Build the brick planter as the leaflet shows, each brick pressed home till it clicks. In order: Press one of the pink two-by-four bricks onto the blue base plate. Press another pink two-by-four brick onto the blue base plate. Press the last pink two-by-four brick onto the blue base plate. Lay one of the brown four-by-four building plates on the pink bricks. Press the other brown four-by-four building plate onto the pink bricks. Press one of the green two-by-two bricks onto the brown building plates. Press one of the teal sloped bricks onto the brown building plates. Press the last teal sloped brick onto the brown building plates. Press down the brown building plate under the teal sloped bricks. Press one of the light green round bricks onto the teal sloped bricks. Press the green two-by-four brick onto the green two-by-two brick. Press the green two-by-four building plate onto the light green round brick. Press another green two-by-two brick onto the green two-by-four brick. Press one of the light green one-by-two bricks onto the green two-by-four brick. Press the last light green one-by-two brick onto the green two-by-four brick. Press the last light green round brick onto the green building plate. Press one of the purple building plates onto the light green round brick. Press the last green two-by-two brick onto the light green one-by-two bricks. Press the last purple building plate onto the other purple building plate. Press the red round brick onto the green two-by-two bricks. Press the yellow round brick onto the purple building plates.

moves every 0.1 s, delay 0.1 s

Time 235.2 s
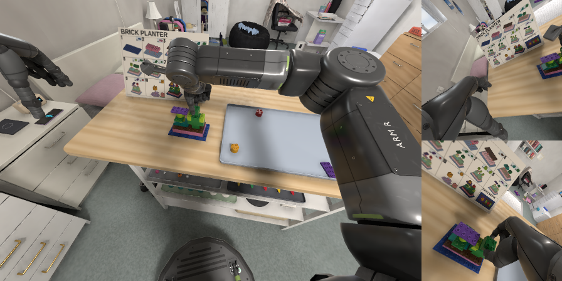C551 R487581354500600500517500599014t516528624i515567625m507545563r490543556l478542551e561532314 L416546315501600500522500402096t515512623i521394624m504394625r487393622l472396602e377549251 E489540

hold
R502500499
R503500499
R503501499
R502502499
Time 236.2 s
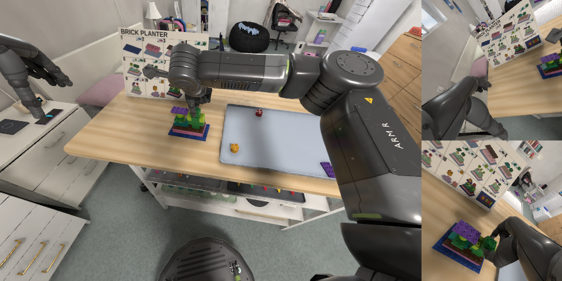C551 R488583353500600500516500599014t515528624i515567625m507545563r490543556l478542551e562534315 L416546315501600500522500402096t515512623i521394624m504394625r487393622l472396602e377549251 E489540

R502511500500500500500
R502510500
R501508499
hold
hold
R502503500t502519494i503481494
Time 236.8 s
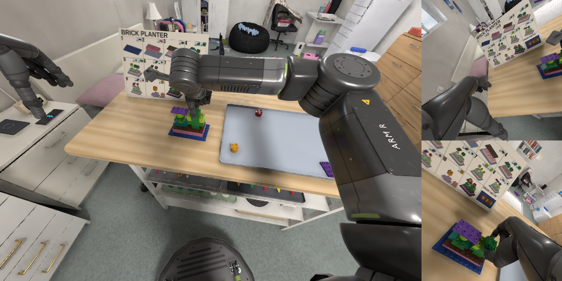C550 R487585354500600501517499599014t515527624i515567625m507545563r490543556l478542551e562535316 L416546315501600500522500402096t515512623i521394624m504394625r487393622l472396602e377550252 E489540

R502498499t501500500i500499500
R502497499t500499500i500501500
Rt500499500i500502500
Rt500499500i500502500
R501496499t500498500i500502500
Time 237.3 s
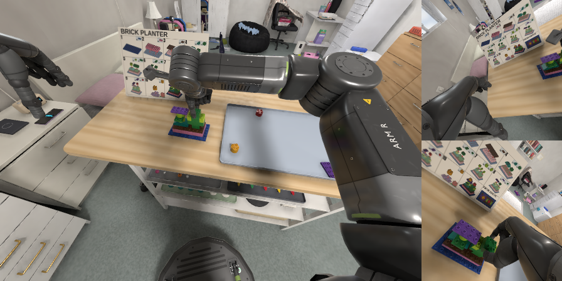C551 R488584353500600500516500599018t515524624i515569625m507545563r490543556l478542551e562534315 L416546315501600500522500402096t515512623i521394624m504394625r487393622l472396602e378549251 E489540

R501491499t500493500i500506500m500499504r500498503l501498502
R502486499t500496500i500504500m500499506l501498503
R509486496500496500500t500493500i500507500m500498507r500497504l501498506
R520489493500491500500t500496500i500503500m500500506r500499505e526493495
R533494488500486500500t500497500m500500505l500499502
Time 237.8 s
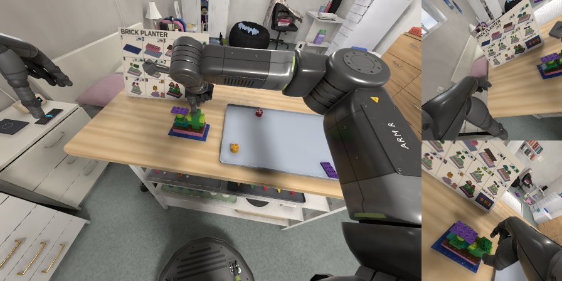C551 R490580353500600500513500599027t515518625i515576625m507543570r490540560l479540555e564533314 L416546315501600500522500402096t515512623i521394624m504394625r487393622l472396602e378549251 E489540

R543496484500482500500r500500504l500500502
R549500481500480500500l500500502
R550501481500479501500m500500501r500500502
R551503480499479500500r500500502
R550503481499479500500l500499501e561511464
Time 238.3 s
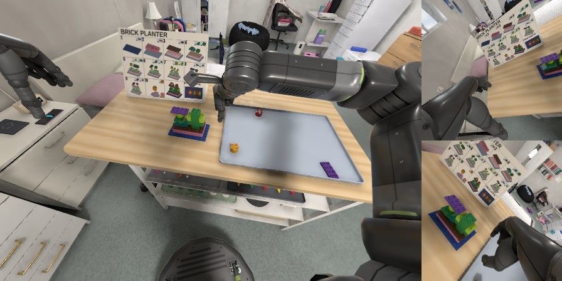C551 R511579345500600501481499598029t515516625i515577625m507544574r490540565l479540559e591535308 L416546315501600500522500402096t515512623i521394624m504394625r487393622l472396602e377549251 E489540

R550504481499479500500
R550504481500479500500
R550505480500479500500
R549505481500479500500
R549505481499479500500
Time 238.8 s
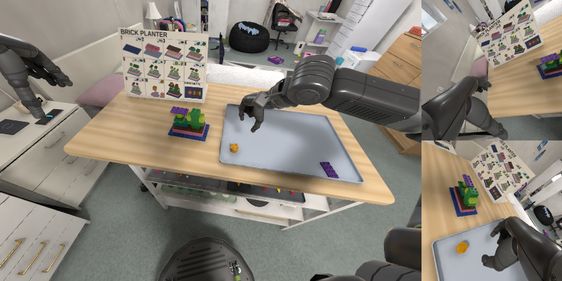C551 R536582337500600501448499585029t515516625i515577625m507544574r490540566l478539560e619542288 L416546315501600500522500402096t515512623i521394624m504394625r487393622l472396602e377549251 E489540

R550506481499479500500
R550506481500478500500
R549506481500478500500
R549507481500479499500
R549507481500479499500
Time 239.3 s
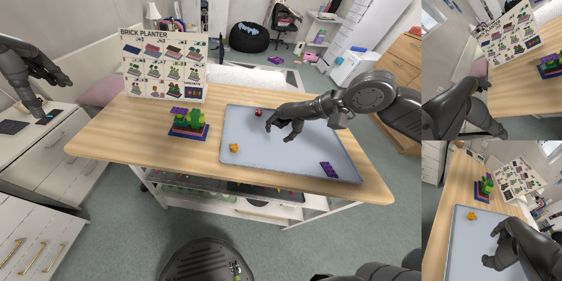C551 R560585328499600500421499561029t515516625i515577625m507544574r490540566l478539560e634549263 L416546315501600500522500402096t515512623i521394624m504394625r487393622l472396602e377549251 E489540

R549508481500478499500
R549508481500478500500
R548508481499478500500
R548509481499479499500e503505483
R548510481500478499500e502506486
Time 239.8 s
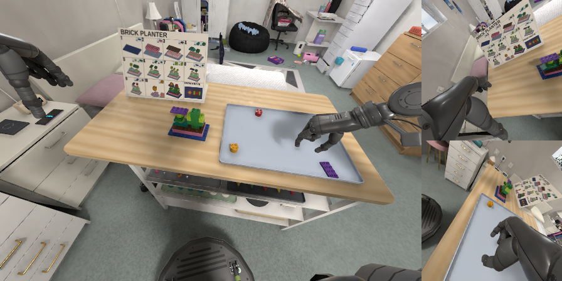C551 R585589320499600500404499529029t515516625i515577625m507544574r490540566l478539560e638552247 L415546315501600500522500402096t515512623i521394624m504394625r487393622l472396602e377550251 E489540

R547511482500479499500e501505490
R542511484500481499500
R534511487499484499500
R524510490499488499500
R515508494500491499500
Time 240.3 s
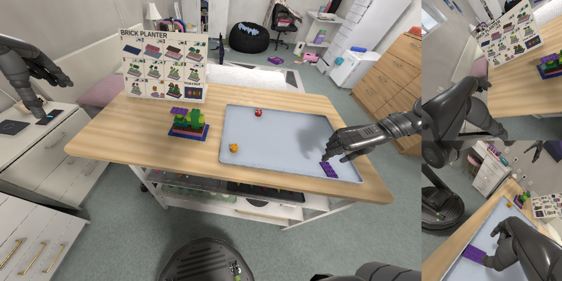C550 R606595313499600500400499498029t515516625i515577625m507544574r490540566l478539560e638554242 L415546315500600500522500402096t515512623i521394624m504394625r487393622l472396602e377550252 E489540

R506505497
hold
hold
R499498499
hold
R500501499
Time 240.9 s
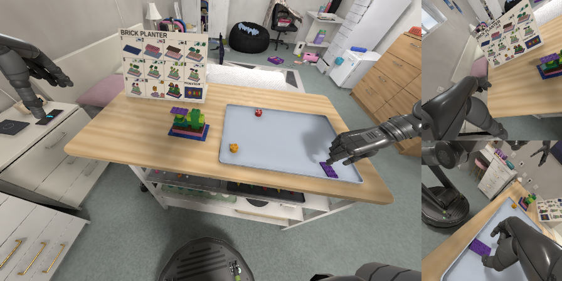C550 R608597312500600500400500493029t515516625i515577625m507544574r490540566l478539560e638554242 L415546315500600500522500402096t515512623i521394624m504394625r487393622l472396602e377550251 E489540

R500507499
R500510498499500500500
R500509499
R500509499
R500512499
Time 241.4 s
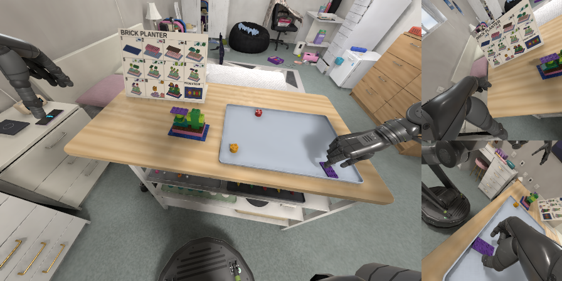C550 R609601312500600499400500493029t515516625i515577625m507544574r490540566l478539560e638554242 L415546315500600500522500402096t515512623i521394624m504394625r487393622l472396602e377550251 E489540

R499514499
R499511499
R499507499
hold
hold
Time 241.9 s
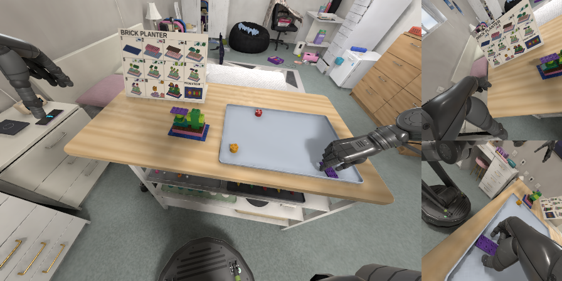C550 R609607311500600499400500493029t515516625i515577625m507544574r490540566l478539560e638553242 L415546315500600500522500402096t515512623i521394624m504394625r487393622l472396602e377550251 E489540

hold
Rt500505500i500495500
hold
Rt500505500i500495500
Rt500505500i500495500
Rt500504500i500495500
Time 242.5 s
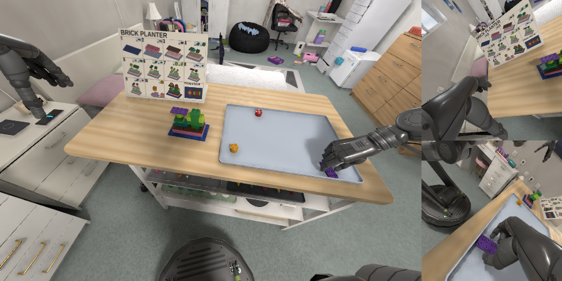C550 R609607311500600499400500493022t515521625i515572625m507544574r490540566l478539560e638553242 L415546315500600500522500402096t515512623i521394624m504394625r487393622l472396602e377550251 E489540

Rt500504500i500495500
Rt500505500i500495500
Rt500505500i500495500
Rt500503499i500496499
Rt501507498i501492498m500500498r500500498l501501499
R500498500m500500497r500500497l501501498
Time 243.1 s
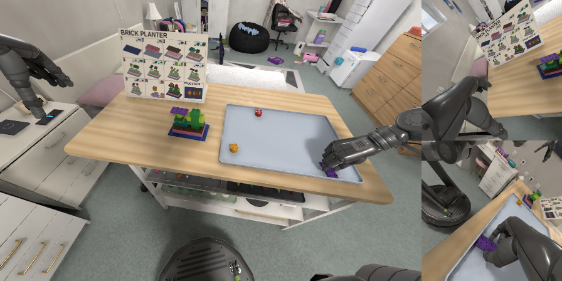C550 R609607311500600499400500493015t515525625i515567626m507544574r490540566l478539560e639553242 L415546315500600500522500402096t515512623i521394624m504394625r487393622l472396602e377550252 E489540

R500495500t500509498i501492498l501500497
R500492499m500500497r500500497l500500497
R499488499t500505499r500501498
R499484499i500497500l500501499
R499482499t501502500i501497500m500500498r499501498l500501499
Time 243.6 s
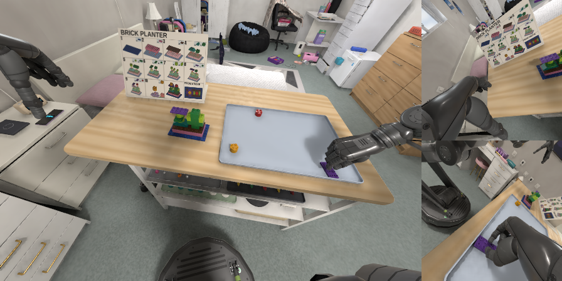C550 R609604311500600499400500493002t515534623i516559624m507544570r491540562l479539556e638553242 L415546315500600500522500402096t515512623i521394624m504394625r487393622l472396602e377550251 E489540

R499483499t500498502i500502502m499500505r499500504l500499504
R499485499t500500502i500501502l500499504
R499490500t499501501i499500501
Rt500504500i500496500
Rt500505500i500495500
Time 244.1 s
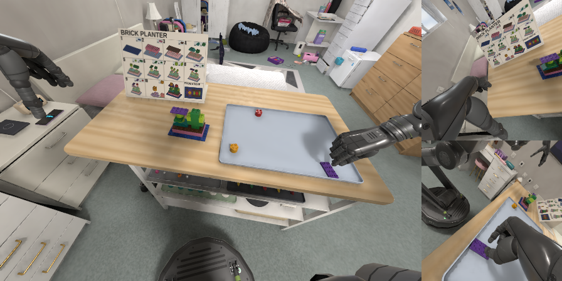C550 R609597312500600499400500492001t515535624i516558625m506544574r490541566l478539559e639553242 L415546315500600500522500402096t515512623i521394624m504394625r487393622l472396602e377550251 E489540

Rt500504500i500495500
Rt500504500i501495500
R499498499500502500500t500493500i499508500
R499498499500506500500t500487500i499515500
R500498499500511501500t500481500i499520499
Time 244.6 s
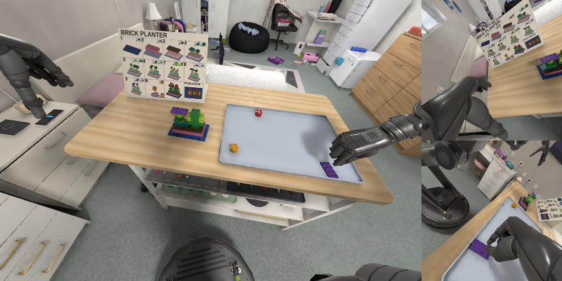C550 R609597312500600499400500494000t515536624i516556626m506544574r490541566l478539560e638553242 L415546315500600500522500402096t515512623i521394624m504394625r487393622l472396602e377550251 E489540

R500498499500515501500t500483500i499518500
R500498499500518501500
R499498499500519501500t500494500
R500498499500519501500
R500498499500520501500
